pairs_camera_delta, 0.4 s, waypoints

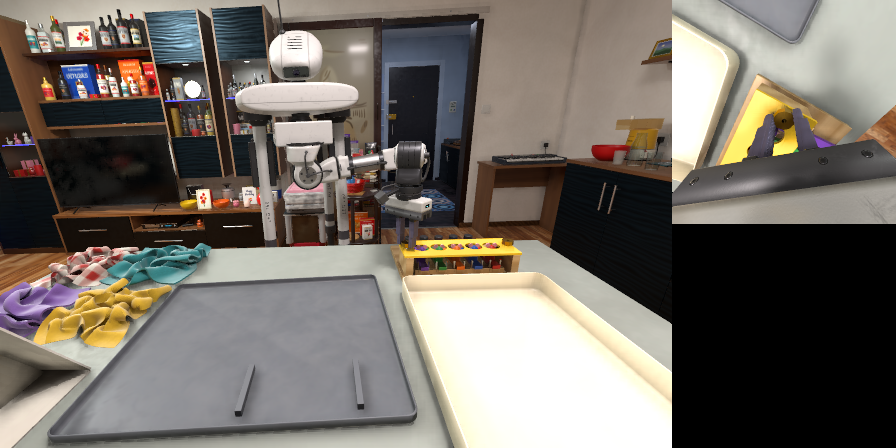R 187 45 805, 4 94 33, -67 -22 71, 26. Base. Camera 411, -4 -94 -33

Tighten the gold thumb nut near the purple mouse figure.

position x=+0 y=-1 z=+0 rotation rx=+2.1 ry=+48.8 rz=+16.6 grip=-26 | base forward=-1 left=+0 turn_left=+0.0
